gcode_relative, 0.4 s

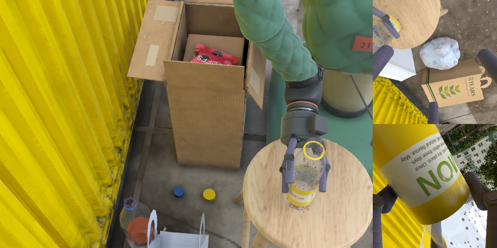R 514 -187 572, 98 0 -21, 0 100 0, 77. L 553 -55 729, 0 0 -100, 0 100 0, 102. Camera 947 -302 1443, -53 -12 -84, -13 99 -6

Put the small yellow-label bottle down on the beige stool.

T1 G91 G1 X0.7 Y2.9 Z-13.8 A0.0 B0.0 C0.0 S74.5
T2 G91 G1 X0.0 Y0.1 Z0.0
